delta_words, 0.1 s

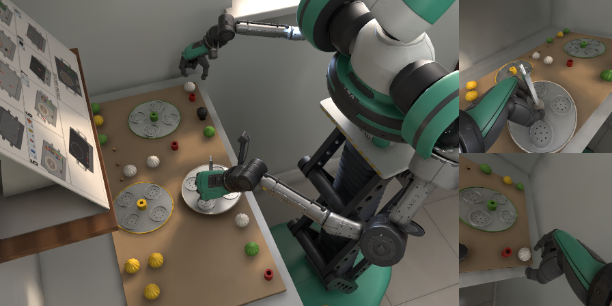R -111 1084 1242, 0 100 0, -98 0 20, 27, tips 15 18 124, 15 76 125, 6 43 74, -10 40 66, -21 39 60. L -46 1104 806, 0 91 41, 100 0 -1, 11, tips 18 -29 124, 15 -64 125, 7 -45 63, -10 -43 56, -22 -42 51. Base. Camera 1152, 0 77 64, 100 0 0

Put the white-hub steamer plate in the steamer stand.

R away 1 close 1i500501500m500500500r500501500l500501500 L down 1 away 2 tipaway 0 open 1t500501500i500500500m500500500r500500500l501501501 B500500500
